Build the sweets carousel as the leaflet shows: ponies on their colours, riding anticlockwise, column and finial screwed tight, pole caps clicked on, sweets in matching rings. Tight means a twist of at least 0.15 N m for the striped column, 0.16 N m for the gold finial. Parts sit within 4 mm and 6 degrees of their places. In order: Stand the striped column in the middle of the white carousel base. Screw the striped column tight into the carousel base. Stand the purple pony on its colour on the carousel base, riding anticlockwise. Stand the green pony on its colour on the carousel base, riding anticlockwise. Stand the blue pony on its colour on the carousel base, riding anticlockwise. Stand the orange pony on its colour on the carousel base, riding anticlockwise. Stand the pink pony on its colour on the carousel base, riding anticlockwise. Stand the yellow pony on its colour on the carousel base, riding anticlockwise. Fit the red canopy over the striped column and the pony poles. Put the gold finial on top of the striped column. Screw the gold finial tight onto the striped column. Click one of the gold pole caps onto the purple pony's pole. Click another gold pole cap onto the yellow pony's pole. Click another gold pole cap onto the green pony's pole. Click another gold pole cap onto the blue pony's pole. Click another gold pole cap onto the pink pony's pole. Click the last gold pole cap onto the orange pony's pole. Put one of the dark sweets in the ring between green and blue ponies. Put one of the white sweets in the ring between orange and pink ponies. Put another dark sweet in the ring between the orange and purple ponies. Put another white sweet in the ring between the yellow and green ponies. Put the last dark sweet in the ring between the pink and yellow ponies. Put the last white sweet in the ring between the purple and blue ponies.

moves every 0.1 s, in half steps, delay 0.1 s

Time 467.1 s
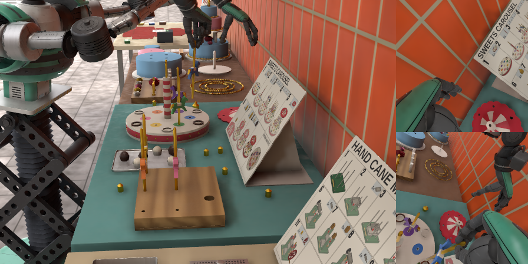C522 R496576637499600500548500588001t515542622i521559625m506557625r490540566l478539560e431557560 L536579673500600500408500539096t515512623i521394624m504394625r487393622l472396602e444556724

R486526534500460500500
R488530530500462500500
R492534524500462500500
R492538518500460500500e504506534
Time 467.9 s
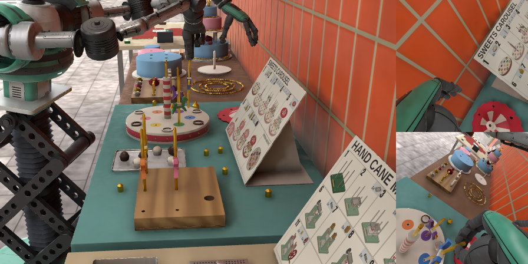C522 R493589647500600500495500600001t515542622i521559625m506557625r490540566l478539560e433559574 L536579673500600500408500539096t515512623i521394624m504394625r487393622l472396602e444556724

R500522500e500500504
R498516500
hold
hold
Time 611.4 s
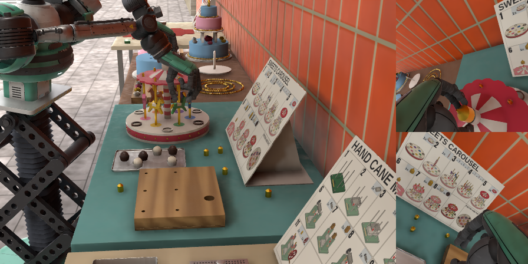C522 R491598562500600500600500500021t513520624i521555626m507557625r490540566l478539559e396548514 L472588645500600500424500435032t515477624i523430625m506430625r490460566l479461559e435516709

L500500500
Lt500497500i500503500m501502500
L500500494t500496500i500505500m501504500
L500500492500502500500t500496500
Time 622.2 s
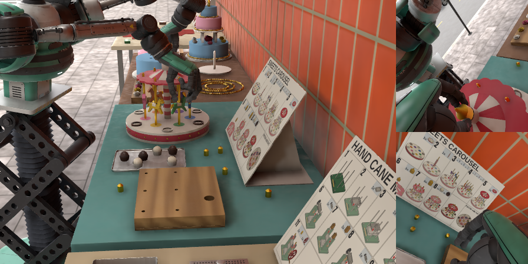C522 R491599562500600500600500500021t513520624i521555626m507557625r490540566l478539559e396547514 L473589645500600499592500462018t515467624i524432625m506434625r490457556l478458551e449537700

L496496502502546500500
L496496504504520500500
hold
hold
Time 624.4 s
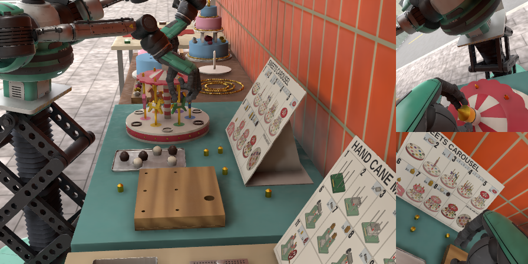C522 R491598562500600500600500500021t513520624i521555626m507557625r490540566l478539559e395547514 L473589645500600501580499560029t514475624i524431625m506431625r490459558l478459553e442537719

L498498500500390498500r500502503e436496578
L498498502500392498500r500500502l500500503
L496498500500394498500r500500502l500500502
L496500500500396500500r500500502
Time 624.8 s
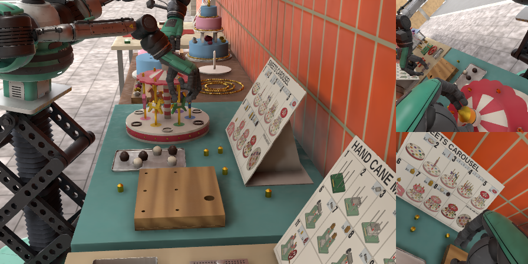C522 R491598562500600500600500500021t513520624i521555626m507557625r490540566l478539559e396547514 L474588645500600502517498599031t515476624i524430625m506430625r490461562l478460557e431536734

L496498498500398498500r500500502
L496498498500402498500r500500502l501500501e470486516
L496500500500406498500e490498504
L498500500502406498500r500499502e510506496
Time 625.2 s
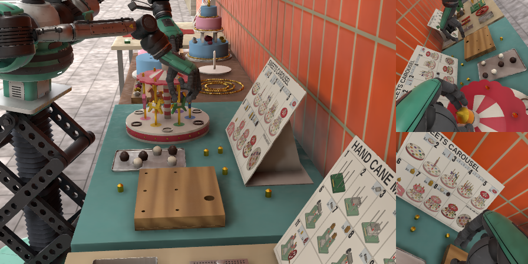C522 R491598562500600500600500500021t513520624i521555626m507557625r490540566l478539559e396547514 L473588645499600501449499586031t515476624i524430625m506430625r490461564l478460559e422534740

L500498500504400498500l500501501
L498500500504394498500
L498498500504390498500
L498498500504390498500e542432408
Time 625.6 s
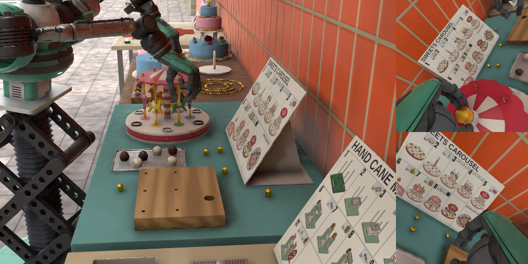C522 R491598562500600500600500500021t513520624i521555626m507557625r490540566l478539559e396547514 L473588645499600500410499543031t515476624i524430625m506430625r490460566l479461560e425531736

L500498500504390498500
L500500500504394498500e538446392
L498500500504408498500
L498498500504430500500
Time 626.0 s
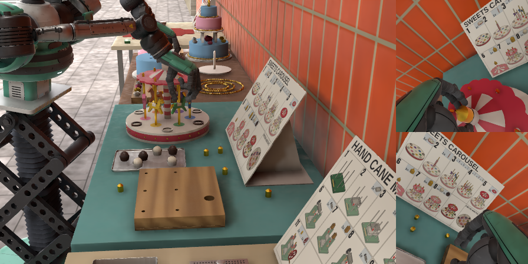C522 R491598562500600500600500500021t513520624i521555626m507557625r490540566l478539559e396547514 L472588645499600499408499462031t515476624i524430625m506430625r490460566l478461560e433519718

L498498500504462500500
L498500500
hold
hold
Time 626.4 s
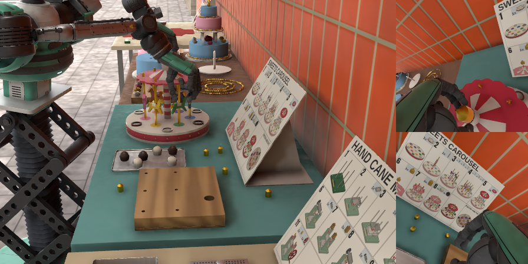C522 R491598562500600500600500500021t513520624i521555626m507557625r490540566l478539559e396547514 L472588645500600501424501435031t515476624i524430625m506430625r490460566l478461560e436517709

Lt500498500m500501500
L498500500500502502500t500495500i500503500m500505500
L498500500500506502500
L498500502500510500500t500495500i500504500m500505500
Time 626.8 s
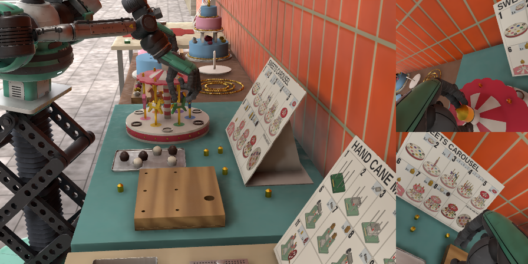C522 R491598562500600500600500500021t513520624i521555626m507557625r490540566l478539559e396547514 L472588645499600501424500435027t515473624i524431625m506432625r490460566l478461560e436517709

L498498502498522500500t500496500i500498500m500501500
L500498500498536500500t500496500i500498500
L500500500498562500500t500497499i500502500m500503499e478514556
L500500500498584500500t501487496i499509498m500508497r500500498l501499498
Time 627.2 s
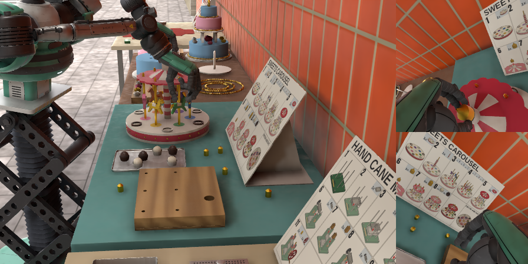C522 R491598562500600500600500500021t513520624i521555626m507557625r490540566l478539559e396547514 L472588645499600501413500451023t515470625i524430625m506434626r490460566l478461560e435518713

L500500500498598502500t502485495i499510498m500510497r500500497
L502500498498600502500t502483494i499510498m500510496l501499497e464558592
L502500496498602500500t502481493i499511497m500512495r500500497
L500500496498602500500t503477491i498511497m499512495r500500497l500500498
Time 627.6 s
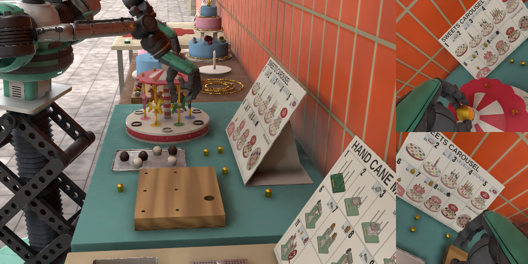C522 R491598562500600500600500500021t513520624i521555626m507557625r490540566l478539559e396547514 L472588646499600501401499515019t515469624i524433625m506435625r490460563l479460557e429526730

L500498496496602500500t504474490i498512497m499513495l500500498e468556554
L500498496496600502500t505473489i498512496m500514494r500500497l500500498
L500498494498600502500l500499498
L502498494498600502500r500499497l500499498
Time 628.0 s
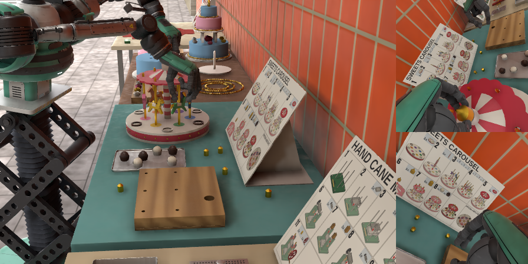C522 R491598562500600500600500500021t513520624i521555626m507557625r490540566l478539559e396547514 L473588646500600501434499575019t514469624i524434625m506436625r490460560l479460555e423537741

L500498494498602502500
L500498494498602502500i498511497r500499498l500499498e538512474
L500498494498602502500
L500498492498602504500m499512495r500499498l500499498e554502450
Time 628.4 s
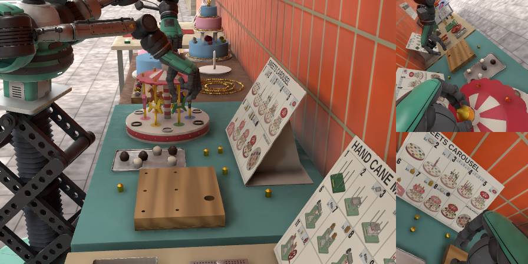C522 R491598562500600500600500500021t513520624i521555626m507557625r490540566l478539559e396547514 L473589646500600502488498599019t515469624i524434625m506437625r490459558l478459553e427542739

L498498492498602504500e560498436
L498498492500602502500
L498498492500602502500t501473489r499499499
L496498494500602502500e556504416
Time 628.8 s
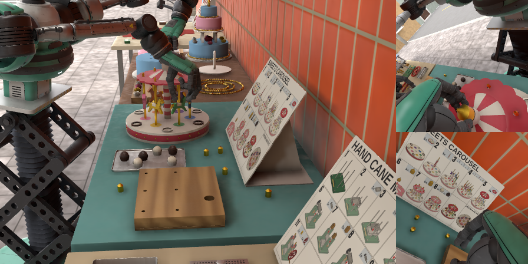C522 R491598562500600500600500500021t513520624i521555626m507557625r490540566l478539559e396547514 L474589646501600500561499579018t518469624i524433625m506437625r490458556l478458551e438542728

L496498494500602504500
L496496494502602502500e540496414
L496496496502602502500
L496496498502602502500t499474489i498513496r500499500e526492422
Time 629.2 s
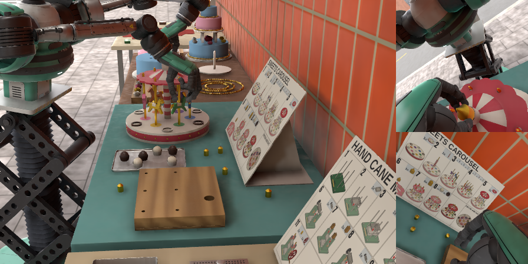C522 R491598562500600500600500500021t513520624i521555626m507557625r490540566l478539559e396547514 L474589645500600500598500521018t518468624i524433625m506437625r490457556l478458551e447543713

L496496498502602502500e512470430
L496496500502600500500e498434432
L496496500502592500500e486424442
L498496502502576500500e486440454
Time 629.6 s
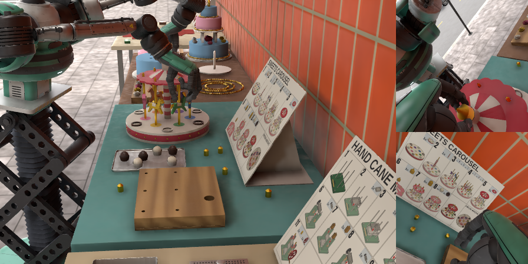C522 R491598562500600500600500500021t513520624i521555626m507557625r490540566l478539559e395547514 L473589645500600499589500454018t516468624i524433625m505437625r490457556l478458551e450537700

L498496502502546500500t499478491i498512496m500511495
L500496502502520500500t498483494i498509497m501508496
hold
hold
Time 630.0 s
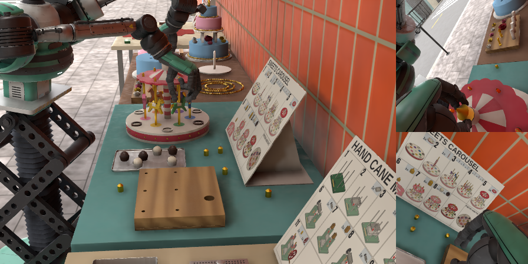C522 R491598562500600500600500500021t513520624i521555626m507557625r490540566l478539559e396547514 L473589645499600500573501431019t515468623i524433625m506436625r490457556l478458551e448530694

Lt501480493i498511497m500511496
L500496502500498500500t500489497i499505499m500506498
L500496502500494500500t501500500i500499500m499500500
L500496500500484500500t500501500m500499500
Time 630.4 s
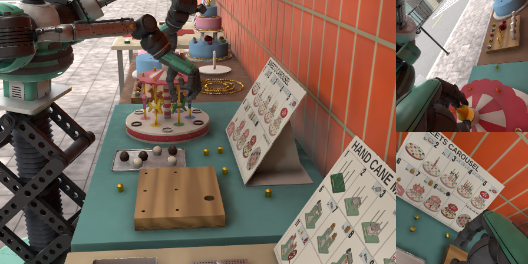C522 R491598562500600500600500500021t513520624i521555626m507557625r490540566l478539559e396547514 L473589645499600501573501431019t514468624i524433625m506436625r490457556l478458551e448530694

L500498500500470500500t501501500i500498500m500498500e500500504
L500498500500446498500t501501500i500498500m500498500
L500498500502418498500t501502500i500497500m500497500e496504530
L500500500502398500500t500503500e492504544
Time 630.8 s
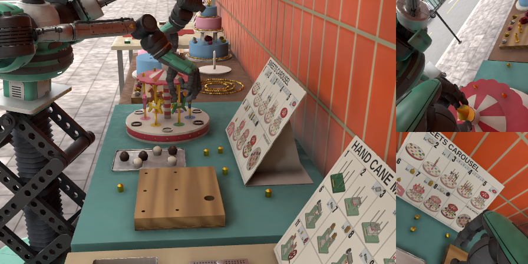C522 R491598562500600500600500500021t513520624i521555626m507557625r490540566l478539559e396547514 L473588645500600501589500454024t514471624i524430625m506433626r490457556l478458551e448530696

L502500500500392500500i500499500
L500500500500390498500t500503500i500502500r500501501l500501501e486526582
L498500500500390498500t501503500i500502500m500499500r500501502l500500503e480538596
L498500502500390500500r500502506l500501504
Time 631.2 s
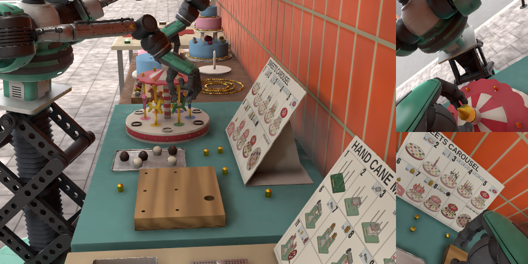C522 R491598562500600500600500500021t513520624i521555626m507557625r490540566l478539559e396547514 L473588644500600502599500517029t514474624i524429625m506431626r490457556l478458551e446532707

L500498502498390500500r500501504l501502506
L500500502500390498500r500501507l501502503
L498500500500390498500i500499500r500501505l500501502
L496500500500392498500r500501503l500500502
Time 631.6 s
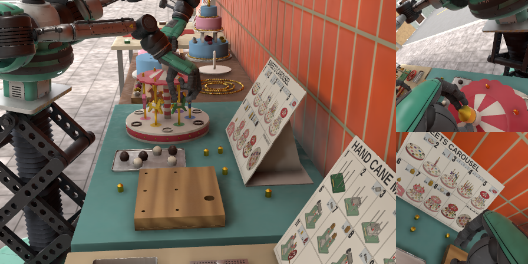C522 R491598562500600500600500500021t513520624i521555626m507557625r490540566l478539559e396547514 L474589645499600502551498586031t515476624i524431625m506430626r490459563l478460557e438536725

L496498502500392498500r500500502
L496498502500392498500r500500501
L496500500500396498500
L496500498500402498500
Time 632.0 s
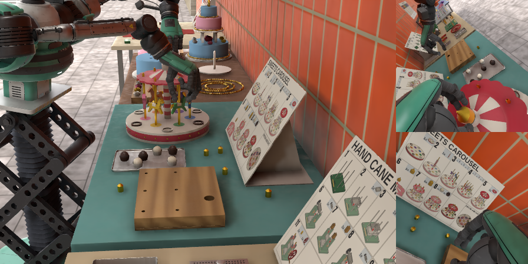C522 R491598562500600500600500500021t513520624i521555626m507557625r490540566l478539559e396547514 L473589646499600502479498598031t515476624i524430625m506430626r490460566l478460559e426536738

L496500500500406498500l501501501e480488508
L498498500502408498500e500500500
L498500500502402498500e518496484
L498500500504394498500
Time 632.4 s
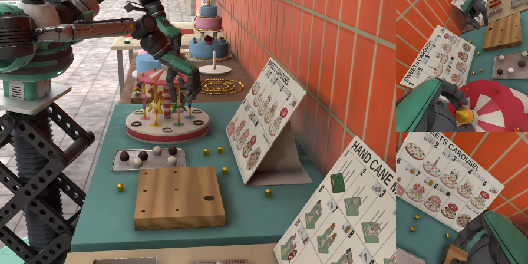C522 R491598562500600500600500500021t513520624i521555626m507557625r490540566l478539559e396547514 L473588646498600500424498565031t515476624i524430625m506430626r490460566l479461560e422534741

L498500500504390496500
L498498500504390496500e540430414
L498498500504390498500
L500498500504392500500e538438390
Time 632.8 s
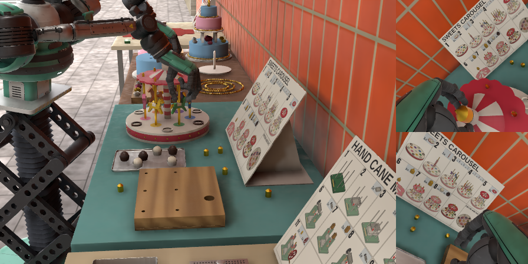C522 R491598562500600500600500500021t513520624i521555626m507557625r490540566l478539559e396547514 L472589646499600500400499505031t515476624i524430625m506430626r490460566l479461560e428526730

L498500500506404500500
L498500500506420498500
L496500500504450500500
L498498500502478500500
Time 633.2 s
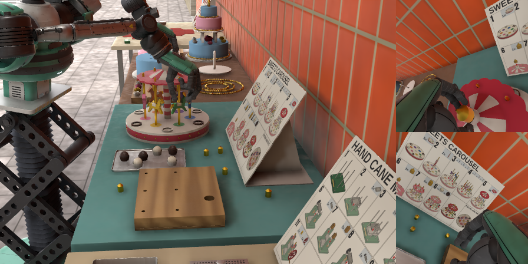C522 R491598562500600500600500500021t513520624i521555626m507557625r490540566l478539559e396547514 L472588645500600500421500438031t515476624i524430625m506430626r490460566l479461560e435517711

hold
hold
hold
L498500498500502500500t500496500i500504500m500505499
L498500496500504500500
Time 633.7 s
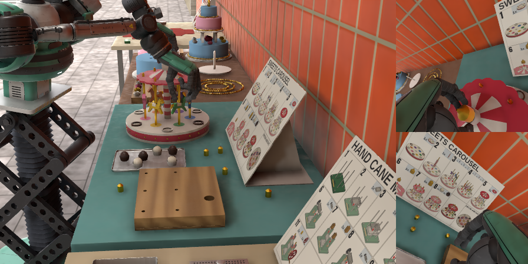C522 R491598562500600500600500500021t513520624i521555626m507557625r490540566l478539559e396547514 L472588645500600501424500435031t515476624i524430625m506430626r490460566l479461560e436516709

L498500496500506500500i500505500m500505500
L498500498500510500500t500497500i499499500m500499500
L498500498500520500500t500497501
L498500498500536500500
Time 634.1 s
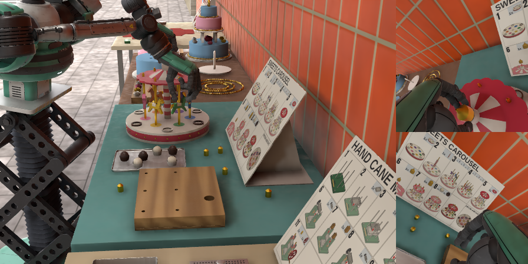C522 R491598562500600500600500500021t513520624i521555626m507557625r490540566l478539559e396547514 L472588645500600501422500438025t515472624i524432626m506433626r490460566l479461560e436516709

L500500500498562502500t500497500e478514560
L502500500498586502500t500495500
L500500502498598502500t500494500
L500500502498600500500t500494498i500503499m500503499e462556596
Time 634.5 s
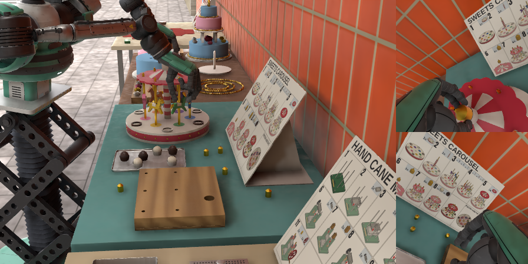C522 R491599562500600500600500500021t513520624i521555626m507557625r490540566l478539559e396547514 L472589645499600501407500464024t515469625i523430625m506431625r490460566l479461560e432519719

L502498500496600500500t501484494i499509498m500509497r500500497l500499498
L502498498496600500500t502475489i499513497m500514495l501500497
L504498500496600500500t501473488i499512496m500515494r500500497
L504498500496602500500t500472488i499511497r500500497l501499498e480546536
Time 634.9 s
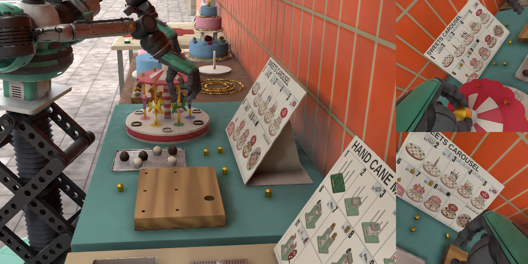C522 R491598562500600500600500500021t513520624i521555626m507557625r490540566l478539559e395547514 L472589645499600501408499540018t517466624i523435624m506433625r490460564l479461558e425531737

L506496498498602502500m500513495r500500497l501500498
L506496496498596502500t497473488l500500498
R500500498 L500500498500496500500t495473488m500511496r500500497l500500498
Lt492472488l500500498
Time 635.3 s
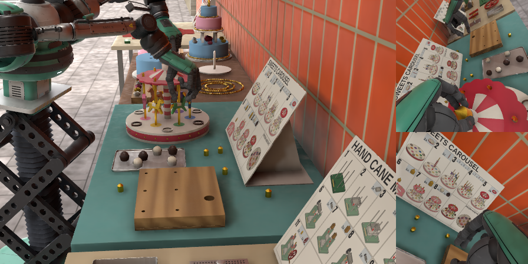C522 R491598562500600500600500500021t513520624i521555626m507557625r490540566l478539559e396547514 L473589646499600502454498589016t523466624i523435625m505436624r490460561l479460555e424539741

hold
R500500498 Lt494473488r500499498l500499498
L504500498
L502500500500500500500
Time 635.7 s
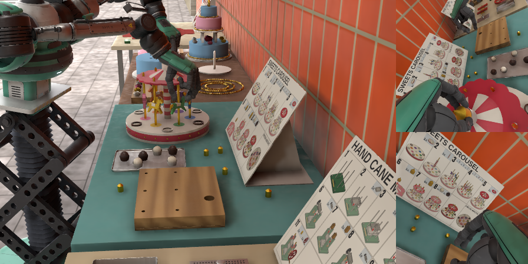C522 R491598562500600500600500500021t513520624i521555626m507557625r490540566l478539559e395547514 L472589646500600502439499579016t518466624i523436624m505434625r490460559l479460553e423538742

Lt495473488i499509497m501512495r500499498l500499499
hold
hold
Lt494473488r499498499
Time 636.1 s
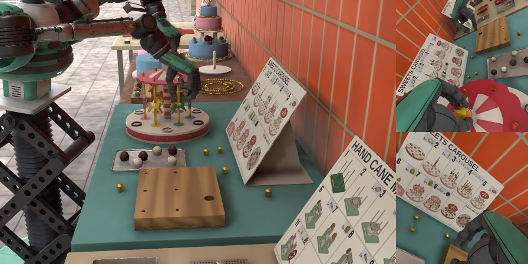C522 R491598562500600500600500500021t513520624i521555626m507557625r490540566l478539559e395547514 L472589646501600501439499580016t518466624i524436624m506434625r490459556l478459551e422539742

Lt496486495i499505499m500507498r500499500
Lt500501500i500501500m500501500r500501500
Li500499500m500499500r500501500
Lt500501500i500498500m500498500r500501500
Lt499501500i500497500m500497500
Lt499502500i500497500m500497500
Lt497508500i500496500m500496500r500501502l501502502
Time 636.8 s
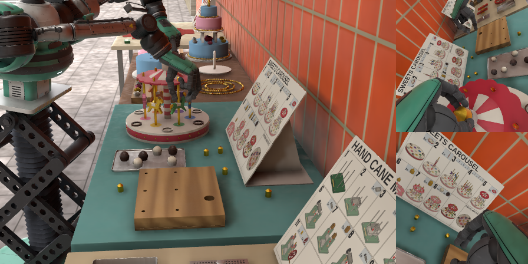C522 R491598562500600500600500500021t513520624i521555626m507557625r490540566l478539559e395547514 L472589646500600501439499579021t519469625i524434625m506432625r490459556l478458551e422538742

Lt496509499m500498500r500501506l501503503
Lt497506499i500499500m501500500r500500505l500502505
Lt498501500i500500501r500500504
Lr500500502l500500503
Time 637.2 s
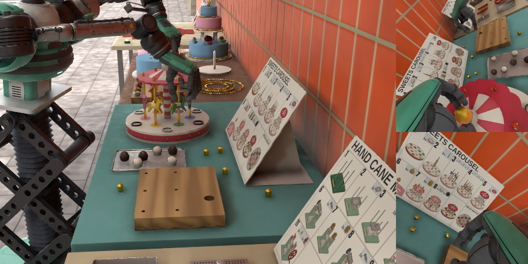C522 R491598562500600500600500500021t513520624i521555626m507557625r490540566l478539559e395547514 L472589646500600502439499579033t516477624i524430625m506429625r490460561l479461554e423538742

Lr500500502
Lr500500502l501500502
Lr500500502
Lr500500502l500500502
Lr500500502
L502500500
L502498502498500502500
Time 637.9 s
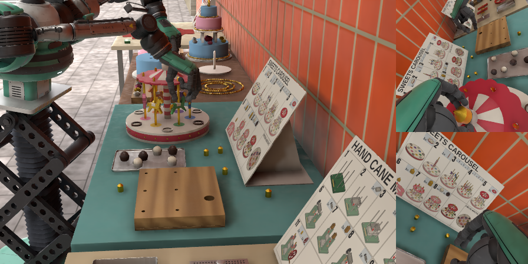C522 R491598562500600500600500500021t513520624i521555626m507557625r490540566l478539559e395547514 L472589646500600502439499579031t515476624i524430626m507430625r490460565l479461559e423538742

L504498504
hold
L502500502
hold
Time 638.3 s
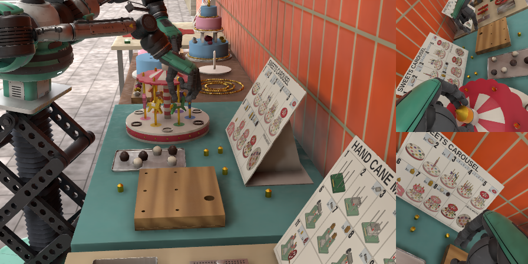C522 R491598562500600500600500500021t513520624i521555626m507557625r490540566l478539559e395547514 L473589646499600501439499579032t515476624i524430626m507430625r490460566l478461559e422539742

hold
Lt500495500i500506500m500505500
hold
Lt500495500i500506500
Lt500495500i500502499m500505500
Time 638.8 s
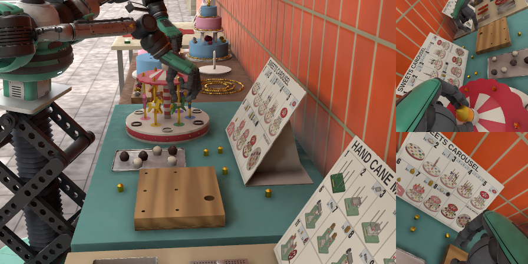C522 R491598562500600500600500500021t513520624i521555626m507557625r490540566l478539559e395547514 L473589646499600501439499579024t515473625i524434626m507434625r490460566l478461559e422539742

Lt499500500m500505500
Lt500499499i500503499m499500500
Lt501487496i499509498m499505498r500500499l501500499
Lt502476492i498513497m499509496r500500497l501500497
Lt502475491i498514496m500511495
Lt503476492r500500497
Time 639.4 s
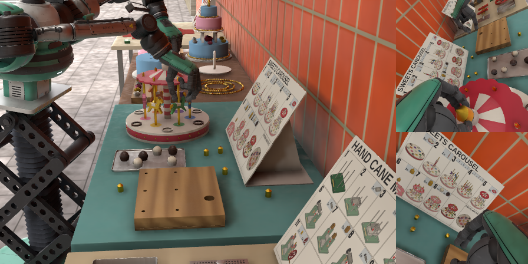C522 R491598562500600500600500500021t513520624i521555626m507557625r490540566l478539559e395547514 L473589646499600501439499579020t515471624i524436626m506436625r490460565l479461558e422539742

Lr500500497l501499497
hold
Lr500500497
Lr500500497l500500498
L498498500500504500500
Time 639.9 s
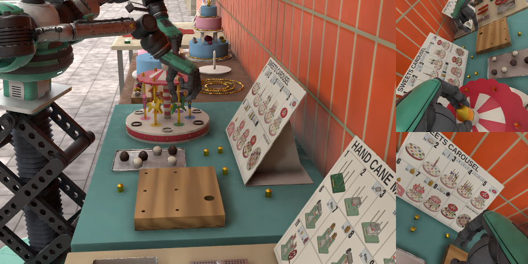C522 R491598562500600500600500500021t513520624i521555626m507557625r490540566l478539559e395547514 L473589646499600501439499579019t514470624i525436626m506437625r491460561l480460554e422539742

L498498500498508500500t504477492r499499497l500500498
L500498500498510500500
L500498500500512500500
L498498500500512500500i497514495r500499499l500499499
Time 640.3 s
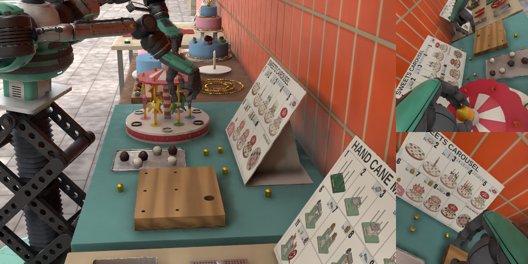C522 R491598562500600500600500500021t513520624i521555626m507557625r490540566l478539559e395547514 L473589646499600500443500582019t516470624i525436626m506437625r490459557l479460552e422540743

L498498500500512500500
L498498500500510500500t502475491i497515495r500499499
L498498500500512500500t502472489i497517494m499511495r500499499l500499500
L498498500500512500500t502469487i497519493m499512494
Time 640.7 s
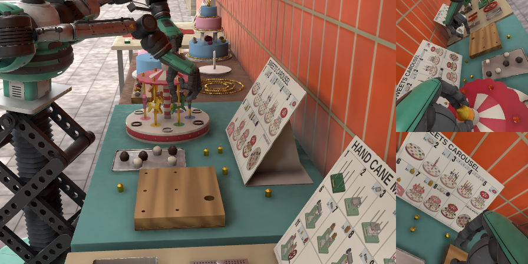C522 R491598562500600500600500500021t513520624i521555626m507557625r490540566l478539559e395547514 L473589646499600500449499586019t517470624i524436626m506437624r490458557l479459551e423540742

L498498500500512500500t502468486i497520493m500513494r500499499
L498498500500510500500
L498498500500510500500
L498498500500508500500
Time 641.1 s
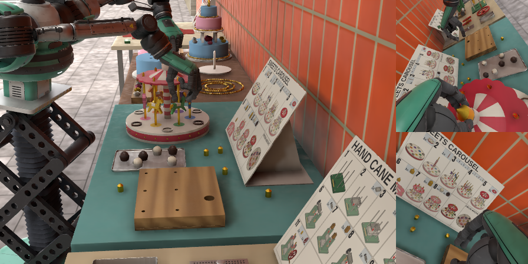C522 R491598562500600500600500500021t513520624i521555626m507557625r490540566l478539559e395547514 L473589646499600500456499590018t518469624i523435626m506438624r490457556l478458551e423541742

L498498500500500500500t499469486
hold
hold
hold
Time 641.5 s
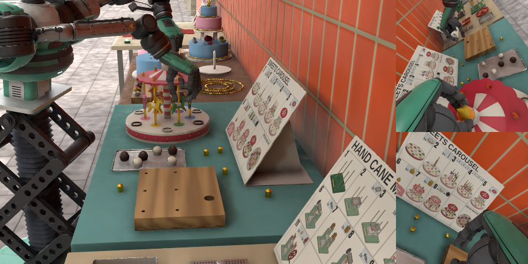C522 R491598562500600500600500500021t513520624i521555626m507557625r490540566l478539559e395547514 L473589646499600500457500590018t518469624i524435626m506438624r490457556l478458551e423541742

hold
L498498500500504500500t498469487
L498498500500508498500
hold
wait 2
